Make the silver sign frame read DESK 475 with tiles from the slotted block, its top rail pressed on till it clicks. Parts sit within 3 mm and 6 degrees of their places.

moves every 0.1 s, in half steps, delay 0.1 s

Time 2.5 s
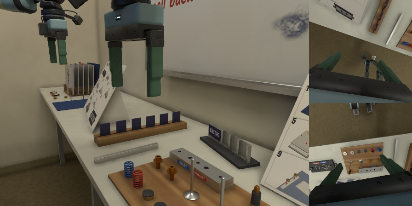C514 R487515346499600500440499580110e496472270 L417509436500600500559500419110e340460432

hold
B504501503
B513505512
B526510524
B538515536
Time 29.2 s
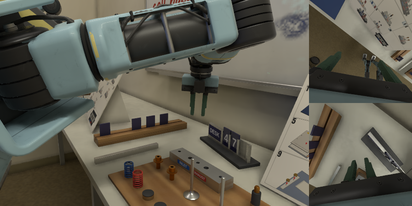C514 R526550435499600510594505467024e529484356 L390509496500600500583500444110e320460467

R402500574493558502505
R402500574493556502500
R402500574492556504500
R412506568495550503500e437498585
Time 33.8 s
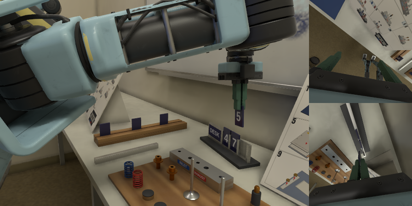C514 R558542403503599488597501525004e534487335 L390509496500600500583500444110e320460467

R507532495500496500500
R500518500
hold
hold
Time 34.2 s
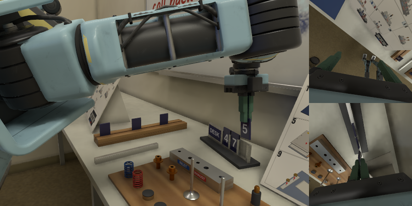C514 R560548401503599488596501529004e534489334 L390509496500600500583500444110e320460467

hold
R500502503
R500506503
R502510501
R500510500
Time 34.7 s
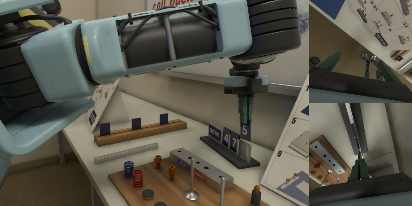C514 R560549401503599488596501529004e534489335 L390509496500600500583500444110e320460467

R500510500
R502506501
R503502503
R499500507
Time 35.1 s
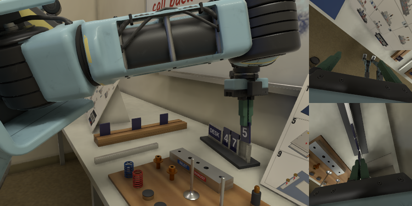C514 R561550402503599488596501529004e534490335 L390509496500600500583500444110e320460467

R498502506502500501500
R499506502506500502500
R501508498510500503500e501502480
R501508496512500502500e501498477
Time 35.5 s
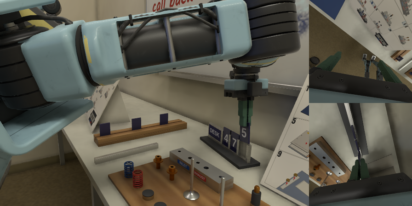C514 R560551402501600492596501529004e534490334 L390509496500600500583500444110e320460467

R500508497512500502500e502504478
R500508497509500502500
R500510497507500504500
R501512498
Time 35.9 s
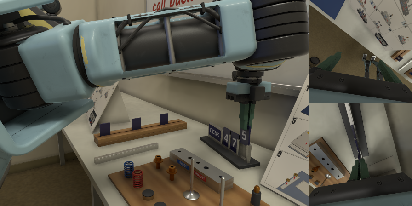C514 R560553401500600499596501529004e535491329 L390509496500600500583500444110e320460467

R500510500
R500510500
R500510500
R500512500
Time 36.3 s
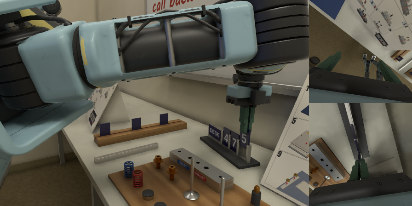C514 R561555401499600499596501529004e535492329 L390509496500600500583500444110e320460467

R500512500
R500510500
R500510500
R500512500
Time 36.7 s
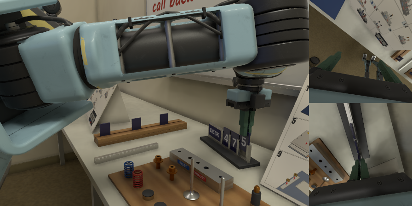C514 R561558401499600499596501529004e535493329 L390509496500600500583500444110e320460467

R500512500
R500510500
R500510500
R500510500
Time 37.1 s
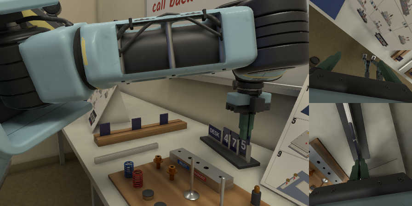C514 R561560401499600499596501529004e535494329 L390509496500600500583500444110e320460467

R500510500
R500510500
hold
hold
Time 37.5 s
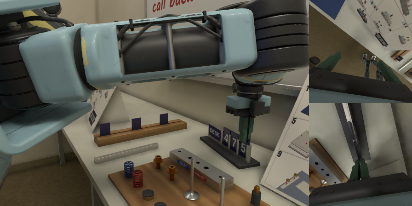C514 R561562401499600499596501529004e535495330 L390509496500600500583500444110e320460467

R500500500500500500512
hold
hold
hold
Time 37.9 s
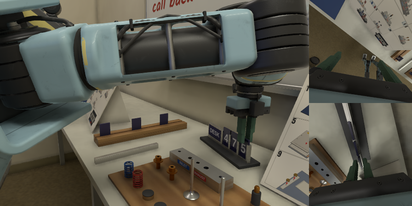C514 R561562401499600499596501529016e535495330 L390509496500600500583500444110e320460467

hold
R500488500
R500472500
R485456503501506498503
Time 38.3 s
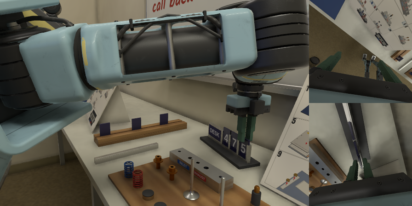C514 R561559401499600499596501529016e535494329 L390509496500600500583500444110e320460467

R464446506500516500506
R436454514500532500500e497478497
R407478521500546500504e496478502
R390496526500552500500
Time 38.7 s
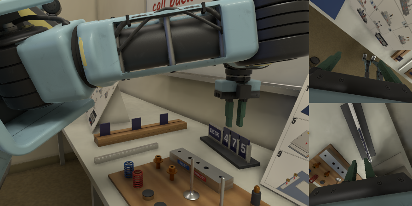C514 R547550404500600500600500507026e534489328 L390509496500600500583500444110e320460467

R384500526500556500504
R384500526502556501500
R384500526502556501504e496482533
R383500525500556500500e492474548
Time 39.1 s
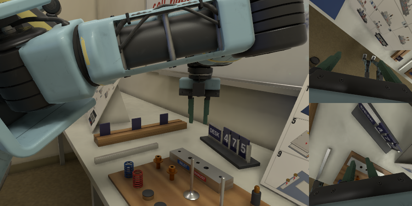C514 R521550410500600500594500465034e534486334 L390509496500600500583500444110e320460467

R386500524500556500503e489474554
R386504524502556501500e486478561
R389506524502556501500e481480570
R401522522500550500500e481488570
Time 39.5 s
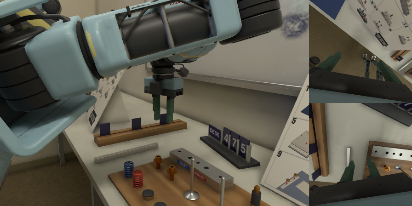C514 R496551415500600500571500430037e531481347 L390509496500600500583500444110e320460467

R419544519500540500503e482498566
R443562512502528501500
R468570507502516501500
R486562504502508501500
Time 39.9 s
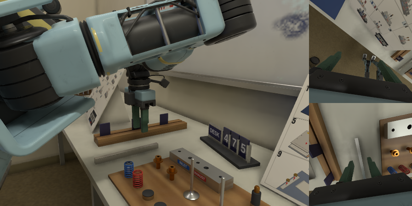C514 R483563418501600500554500416040e528484360 L390509496500600500583500444110e320460467

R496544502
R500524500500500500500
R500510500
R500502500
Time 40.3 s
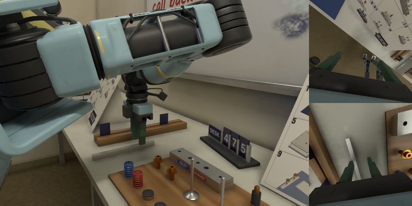C514 R482570418500600500553500415040e528487362 L390509496500600500583500444110e320460467

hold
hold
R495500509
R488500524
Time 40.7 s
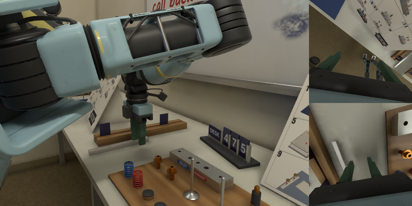C514 R482570419500600501553500415040e527487363 L390509496500600500583500444110e320460467

R477500540e477494543
R468498557
R471498554
R478498539499502502500
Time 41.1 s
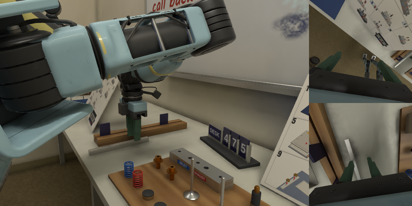C514 R476570430500600500553500415040e522487373 L390509496500600500583500444110e320461467

R488500521
R494500508500500500500
R499500502
hold
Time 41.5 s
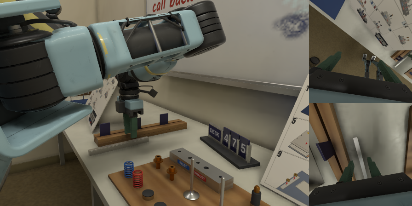C514 R475570432500600500552500415040e520488376 L390509496500600500583500444110e320461467

hold
hold
R490502494500500500497
R476506485500500500490
R465510476
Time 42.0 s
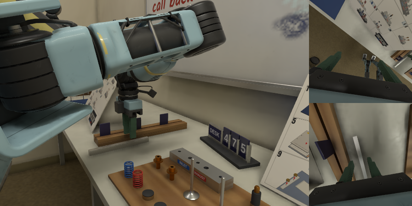C514 R472570431500600500552500415030e520488377 L390509496500600500583500444110e320461467

R462516474500498500495
R473526483
R486532491500500500497
R495528496
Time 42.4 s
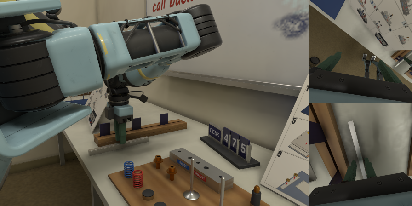C514 R466575427500600500553500415022e519490379 L390509496500600500583500444110e320461467

R498522499
R500512500
hold
hold
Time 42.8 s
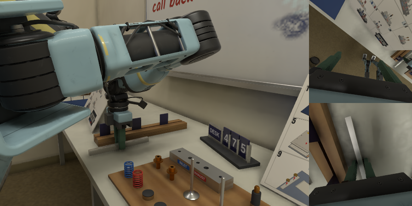C514 R466578427500600500553500415022e519492380 L390509496500600500583500444110e320461467

R500500500500500500478
hold
hold
hold
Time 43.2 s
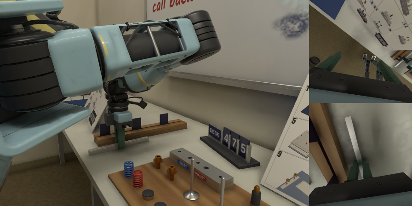C514 R466578427500600500553500415012e519492380 L390509496500600500583500444110e320461467

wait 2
R502482501e500486497
R502462501e497470495
R500436500
R501416498
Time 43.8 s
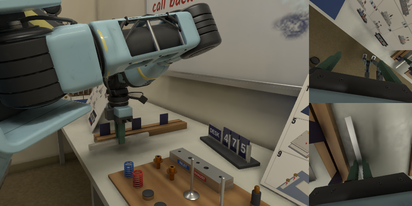C514 R466571427500600500553500415012e519487378 L390509496499600499583500444110e320461467

R517398501500492500500
R537402497499482502500
R572432495499470502500
R602464494500458500500
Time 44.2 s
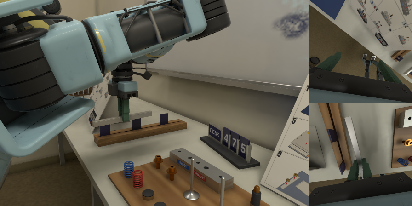C514 R475551426500600500564500423012e523479368 L390509496500600500583500444110e320460467

R614488494500452500500e534514437
R619496492498450499500e529514441
R616500492498450499500e525518445
R616502492500450500500e521524453
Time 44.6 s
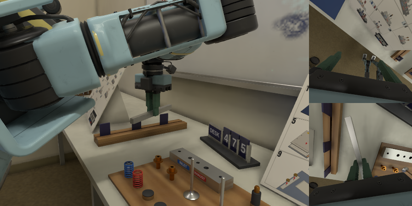C514 R501549425499600499587500452012e529483354 L390509496500600500583500444110e320460467

R616500492500450500500e516518459
R617500491500450500500
R617498494501450498500
R614500494500450497500
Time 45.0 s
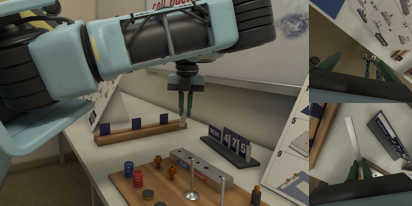C514 R527549423499600500599501487012e532487346 L390509496500600500583500444110e320460467

R614500494498450499500
R612502494500452500500
R592514493500460500500
R568524494501470498500e501510511
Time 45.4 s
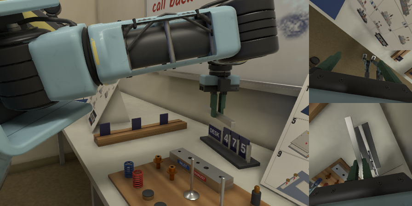C514 R550551421499600499598502522012e533491346 L390509496500600500583500444110e320460467

R537530500501482498500
R512528502
R500518500
R499504502
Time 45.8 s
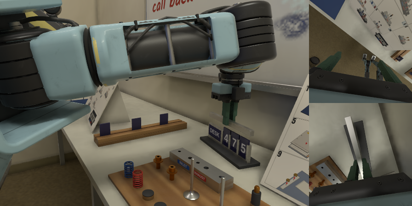C514 R555556421499600500596501529012e533493347 L390509496500600500583500444110e320460467

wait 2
R498502499
R497506497
R497508497
R497510500
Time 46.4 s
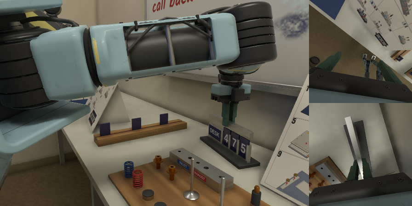C514 R554557421499600500596501529012e533494347 L390509496500600500583500444110e320460467

R500512500
R500512500
R500510500
R500510500
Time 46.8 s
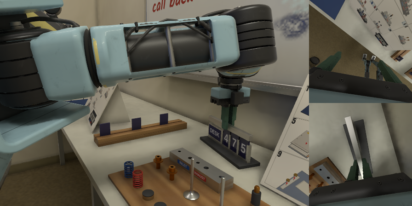C514 R554560421499600500596501529012e533495347 L390509496500600500583500444110e320460467

R500510500
R500510500
R500510500
R498512499
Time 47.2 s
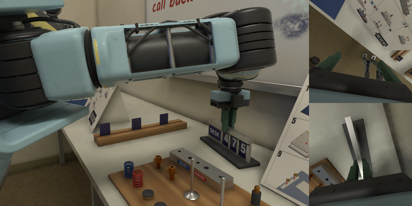C514 R554562421499600500596501529012e534496347 L390509496500600500583500444110e320460467

R498516499
R498520499
R498526499
R498530499
